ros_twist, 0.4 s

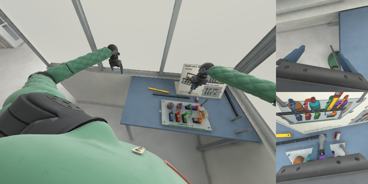R 835 -111 135, 0 0 -100, 41 -91 0, 15. L 658 589 170, 0 0 -100, 0 -100 0, 110. Base. Camera 130 42 753, 54 31 -78, 50 -87 0

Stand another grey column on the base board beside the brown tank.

right_twist: {linear: {x: -0.176, y: 0.222, z: -0.002}, angular: {x: -0.01, y: 0.00, z: -0.05}}
right_gripper: {position: 0.008}
left_twist: {linear: {x: 0.000, y: 0.000, z: 0.000}, angular: {x: 0.00, y: 0.00, z: 0.00}}
left_gripper: {position: 0.110}
cmd_vel: {linear: {x: 0.000, y: 0.000}, angular: {z: 0.000}}
